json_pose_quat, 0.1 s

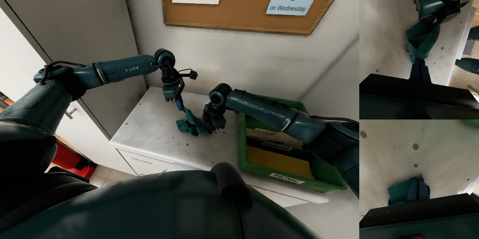R 480 -5 35, 1 -1 -100, -85 -53 0, 2. L 492 143 128, -1 -30 -96, -100 -2 1, 2. Base. Camera 103 24 510, 62 20 -75, 31 -95 0
{"right": {"position": [0.480, -0.005, 0.035], "rotation": [0.001, 0.873, -0.487, 0.006], "gripper": 0.002}, "left": {"position": [0.492, 0.143, 0.128], "rotation": [0.109, 0.706, -0.692, 0.102], "gripper": 0.002}, "base": [0.000, 0.000, 0.000]}

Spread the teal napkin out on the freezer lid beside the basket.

{"right": {"position": [0.484, -0.019, 0.055], "rotation": [0.001, 0.852, -0.523, 0.006], "gripper": 0.005}, "left": {"position": [0.496, 0.141, 0.135], "rotation": [0.091, 0.709, -0.694, 0.087], "gripper": 0.005}}
